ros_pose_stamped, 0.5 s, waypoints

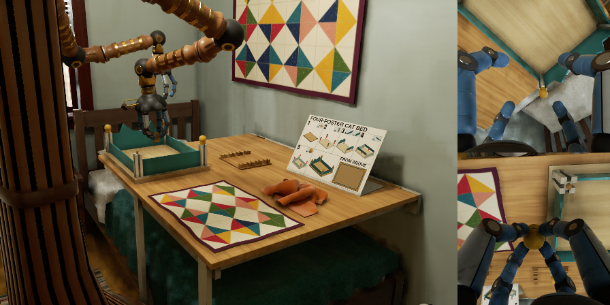R 416 59 230, 12 -3 -99, 85 52 9, 29, tips 0 -24 179, 24 0 178, 1 24 179, -24 0 178. L 674 400 338, 0 0 -100, -98 20 0, 109, tips 0 64 179, 64 0 178, 0 -64 178, -65 0 178. Base. Camera -493 -1335 645, 67 69 -29, 72 -69 2
right_pose: {position: {x: 0.4163, y: 0.0590, z: 0.2300}, orientation: {x: 0.490, y: 0.870, z: 0.017, w: 0.060}}
right_gripper: {position: 0.0286}
right_thumb: {thumb_x: 0.0000, thumb_y: -0.0239, thumb_z: 0.1787}
right_index: {index_x: 0.0241, index_y: 0.0000, index_z: 0.1781}
right_middle: {middle_x: 0.0005, middle_y: 0.0244, middle_z: 0.1788}
right_ring: {ring_x: -0.0241, ring_y: -0.0001, ring_z: 0.1777}
left_pose: {position: {x: 0.6739, y: 0.4002, z: 0.3383}, orientation: {x: -0.632, y: 0.775, z: -0.001, w: 0.001}}
left_gripper: {position: 0.1092}
left_thumb: {thumb_x: 0.0000, thumb_y: 0.0644, thumb_z: 0.1789}
left_index: {index_x: 0.0644, index_y: 0.0000, index_z: 0.1785}
left_middle: {middle_x: 0.0000, middle_y: -0.0644, middle_z: 0.1785}
left_ring: {ring_x: -0.0645, ring_y: 0.0000, ring_z: 0.1785}
base: {forward: 0.0000, left: 0.0000, turn_left: 0.000}

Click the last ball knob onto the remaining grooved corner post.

right_pose: {position: {x: 0.3746, y: 0.1398, z: 0.1988}, orientation: {x: 0.476, y: 0.877, z: 0.019, w: 0.061}}
right_gripper: {position: 0.0139}
right_thumb: {thumb_x: 0.0020, thumb_y: 0.0001, thumb_z: 0.1647}
right_index: {index_x: -0.0099, index_y: 0.0010, index_z: 0.1561}
right_middle: {middle_x: 0.0004, middle_y: -0.0116, middle_z: 0.1559}
right_ring: {ring_x: 0.0097, ring_y: -0.0013, ring_z: 0.1549}
left_pose: {position: {x: 0.6737, y: 0.4004, z: 0.3385}, orientation: {x: -0.632, y: 0.775, z: 0.000, w: 0.002}}
left_gripper: {position: 0.1098}
left_thumb: {thumb_x: 0.0000, thumb_y: 0.0647, thumb_z: 0.1790}
left_index: {index_x: 0.0648, index_y: 0.0000, index_z: 0.1785}
left_middle: {middle_x: 0.0000, middle_y: -0.0648, middle_z: 0.1785}
left_ring: {ring_x: -0.0648, ring_y: 0.0000, ring_z: 0.1785}
